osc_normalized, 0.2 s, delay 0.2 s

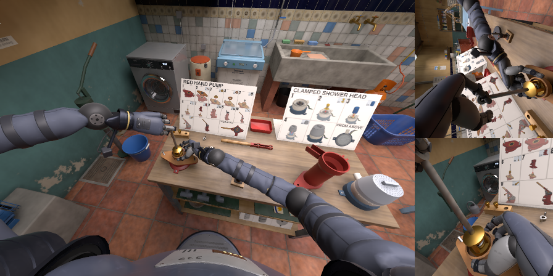R 500 175 75, -12 81 -57, 99 15 0, 37, tips 14 12 124, 15 81 125, 6 45 62, -10 43 56, -22 42 51. L 496 206 249, 70 -12 -71, 17 99 0, 19, tips 15 -32 124, 24 -56 126, 6 -76 125, -10 -40 66, -21 -39 59. Base. Head 5 50. Camera 126 6 647, 64 5 -76, 8 -100 0

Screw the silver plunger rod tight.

[0.000, 0.000, 0.000, 0.000, 0.000, 0.000, 0.55, 0.000, 0.000, 0.000, 0.000, 0.000, 0.000, 0.000, 0.000, 0.000, 0.000, 0.000, 0.000, 0.000, 0.000, 0.000, 0.000, 0.000, 0.000, 0.000, 0.000, 0.000, 0.80, 0.000, -0.014, 0.002, 0.000, 0.000, 0.000, 0.000, 0.000, 0.000, 0.000, 0.000, 0.000, 0.000, 0.000, 0.000, 0.000, 0.000, 0.000, 0.000, 0.000]
